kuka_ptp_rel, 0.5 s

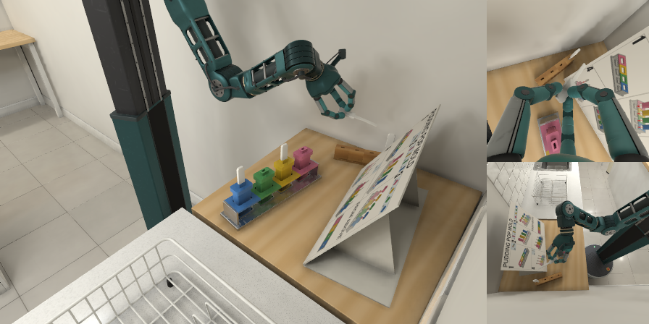R joints 21 26 97 61 -111 67, 587 -36 1121, 59 22 -77, 31 -95 -3, 13, tips 0 -19 152, 7 4 147, -15 9 152. Torso joints 838. Base. Camera 599 -906 1549, -28 76 -59, 95 32 -5

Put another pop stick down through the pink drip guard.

PTP_REL {A1 -3.46, A2 -12.65, A3 20.21, A4 -25.51, A5 0.91, A6 -36.69}
GRIP(0.4)
